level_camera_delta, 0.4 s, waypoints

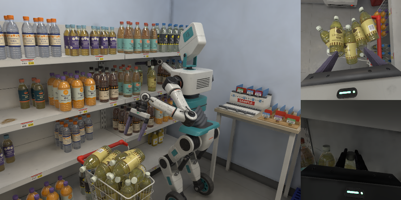R -137 271 2300, -96 9 28, 28 0 96, 30. L -98 607 1254, -30 92 -26, -80 -10 60, 106. Base. Camera 1423, 1 28 96, 100 -3 0

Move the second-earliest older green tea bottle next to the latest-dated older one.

R534497422500466500470 L500500500500500500500 B500500500
